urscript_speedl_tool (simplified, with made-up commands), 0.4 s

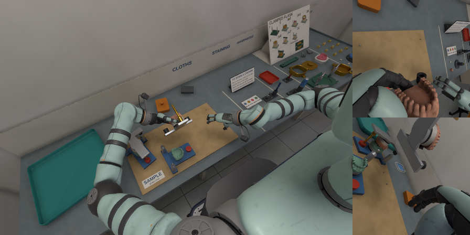R 139 657 430, -14 96 25, -89 -24 39, 68, tips 13 -1 105, 20 80 105, 5 80 105. L -43 563 393, 97 9 -24, -5 -86 -50, 49, tips 12 -9 104, 19 -72 105, 5 -70 105. Base. Camera 827, -6 80 59, 100 8 0

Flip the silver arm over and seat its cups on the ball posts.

right: speedl(in_tool([0.067, 0.065, -0.048, -0.28, -0.42, -0.48]), a=5)
right: rq_move(40)
right: set_thumb([0.000, 0.000, -0.003])
right: set_index([0.000, 0.000, 0.000])
right: set_middle([0.000, 0.000, 0.000])
left: speedl(in_tool([-0.001, 0.000, -0.001, 0.00, 0.00, 0.00]), a=5)
left: rq_move(146)
left: set_thumb([0.000, 0.000, 0.000])
left: set_index([0.000, 0.000, 0.000])
left: set_middle([0.000, 0.000, 0.000])
set_base([0.000, 0.000, 0.000])
